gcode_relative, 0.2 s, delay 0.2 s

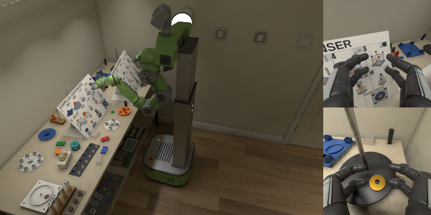R 648 -488 35, 87 18 -47, 20 -98 0, 44, tips 18 -30 130, 18 30 130, -18 30 130, -18 -30 130. L 551 134 228, 84 -29 -45, -32 -95 0, 40, tips 18 28 147, 18 -28 147, -18 -28 147, -18 28 147. Base. Camera -342 1309 1150, 23 -73 -64, -96 -29 -1

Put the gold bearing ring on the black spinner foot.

T1 G91 G1 X0.0 Y0.0 Z0.0 A0.0 B0.0 C0.0 S34.0
T1 M100 (thumb) 0.0 3.7 0.0
T1 M100 (index) 0.0 -3.5 0.0
T1 M100 (middle) 0.0 -4.0 0.0
T1 M100 (ring) 0.0 4.1 -0.1
